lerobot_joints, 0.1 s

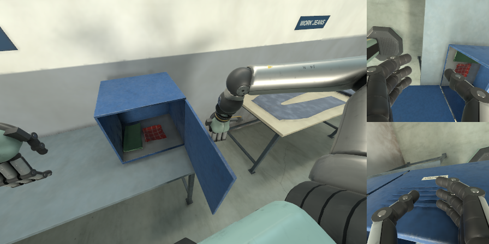R joints 133 61 -129 131 -74 -1 -14, 467 -320 415, 27 -6 -96, -94 18 -28, 28, tips 0 -24 145, 23 22 146, 0 22 147, -23 21 146. L joints 145 52 -117 125 -83 27 -22, 451 263 554, 18 0 -98, 98 0 18, 56, tips 0 38 145, 23 -36 147, 0 -36 147, -23 -36 147. Torso joints 935. Base. Head -22 42. Camera 132 -33 868, 69 -28 -67, -38 -93 0
{"right_j1.pos": 133.4, "right_j2.pos": 61.5, "right_j3.pos": -128.6, "right_j4.pos": 131.1, "right_j5.pos": -74.1, "right_j6.pos": -1.0, "right_j7.pos": -14.1, "right_grip.pos": 22, "right_thumb_x.pos": 0.0, "right_thumb_y.pos": -23.8, "right_thumb_z.pos": 144.9, "right_index_x.pos": 23.0, "right_index_y.pos": 21.6, "right_index_z.pos": 146.4, "right_middle_x.pos": 0.0, "right_middle_y.pos": 22.0, "right_middle_z.pos": 146.7, "right_ring_x.pos": -23.0, "right_ring_y.pos": 21.4, "right_ring_z.pos": 146.5, "left_j1.pos": 145.0, "left_j2.pos": 52.4, "left_j3.pos": -116.6, "left_j4.pos": 125.1, "left_j5.pos": -83.4, "left_j6.pos": 26.9, "left_j7.pos": -21.8, "left_grip.pos": 44, "left_thumb_x.pos": 0.0, "left_thumb_y.pos": 37.8, "left_thumb_z.pos": 145.1, "left_index_x.pos": 23.0, "left_index_y.pos": -35.7, "left_index_z.pos": 146.6, "left_middle_x.pos": 0.0, "left_middle_y.pos": -35.6, "left_middle_z.pos": 146.8, "left_ring_x.pos": -23.0, "left_ring_y.pos": -36.1, "left_ring_z.pos": 146.9, "t1.pos": 934.9, "forward.pos": 0.0, "left.pos": 0.0, "turn_left.pos": 0.0, "pan.pos": -22.1, "tilt.pos": 41.9}

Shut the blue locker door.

{"right_j1.pos": 131.9, "right_j2.pos": 58.0, "right_j3.pos": -126.8, "right_j4.pos": 132.3, "right_j5.pos": -73.3, "right_j6.pos": -0.9, "right_j7.pos": -5.6, "right_grip.pos": 23, "right_thumb_x.pos": 0.0, "right_thumb_y.pos": -24.1, "right_thumb_z.pos": 145.0, "right_index_x.pos": 23.0, "right_index_y.pos": 21.9, "right_index_z.pos": 146.5, "right_middle_x.pos": 0.0, "right_middle_y.pos": 22.2, "right_middle_z.pos": 146.7, "right_ring_x.pos": -23.0, "right_ring_y.pos": 21.6, "right_ring_z.pos": 146.4, "left_j1.pos": 145.0, "left_j2.pos": 52.5, "left_j3.pos": -116.6, "left_j4.pos": 125.1, "left_j5.pos": -83.4, "left_j6.pos": 26.9, "left_j7.pos": -21.8, "left_grip.pos": 44, "left_thumb_x.pos": 0.0, "left_thumb_y.pos": 38.2, "left_thumb_z.pos": 144.9, "left_index_x.pos": 23.0, "left_index_y.pos": -35.6, "left_index_z.pos": 146.6, "left_middle_x.pos": 0.0, "left_middle_y.pos": -35.9, "left_middle_z.pos": 146.8, "left_ring_x.pos": -23.0, "left_ring_y.pos": -36.6, "left_ring_z.pos": 146.4, "t1.pos": 934.9, "forward.pos": -0.2, "left.pos": -0.1, "turn_left.pos": 0.0, "pan.pos": -21.9, "tilt.pos": 41.9}
